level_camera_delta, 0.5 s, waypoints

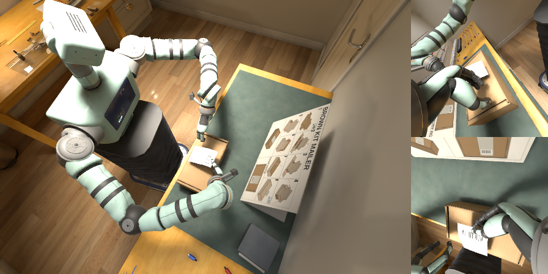R -22 760 238, -32 23 92, 26 95 -15, 0, tips 13 35 105, 18 45 105, 3 44 105. L -65 762 369, 0 100 0, 25 0 97, 31, tips 13 -18 104, 18 -61 105, 4 -61 105. Base. Camera 1734, -7 91 42, 100 7 0

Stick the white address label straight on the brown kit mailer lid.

R501517503501503499501t500505498i500498499m500499499 L471509434499500500501t500500500i500500500m500500500 B500500500
